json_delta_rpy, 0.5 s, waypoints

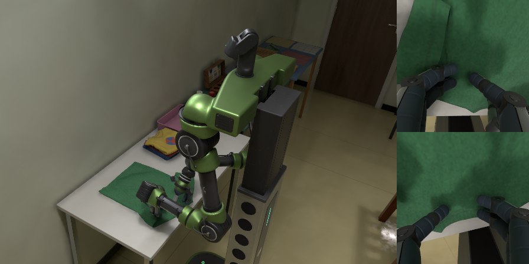R 253 -2 19, 0 0 -100, -21 -98 0, 40, tips 0 -29 146, 12 28 147, -12 28 147. L 312 100 23, -3 -17 -98, 13 -98 17, 16, tips 0 17 145, 12 -16 147, -12 -16 146. Base. Camera -393 1144 1328, 38 -74 -55, -86 -50 8

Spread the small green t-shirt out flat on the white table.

{"right": {"position": {"x": -0.4, "y": -0.7, "z": -2.6}, "rotation": {"roll": -0.1, "pitch": 0.2, "yaw": 0.0}, "thumb": {"thumb_x": 0.0, "thumb_y": -1.0, "thumb_z": -1.0}, "index": {"index_x": 0.0, "index_y": 1.3, "index_z": 0.6}, "middle": {"middle_x": 0.0, "middle_y": -0.4, "middle_z": 0.0}}, "left": {"position": {"x": 3.8, "y": 14.7, "z": -1.6}, "rotation": {"roll": 5.7, "pitch": -0.4, "yaw": 0.0}, "grip": 0.13, "thumb": {"thumb_x": 0.0, "thumb_y": 0.4, "thumb_z": 0.3}, "index": {"index_x": 0.0, "index_y": 0.2, "index_z": 0.2}, "middle": {"middle_x": 0.0, "middle_y": 0.1, "middle_z": 0.2}}, "base": {"forward": -0.1, "left": 0.0, "turn_left": 0.0}}
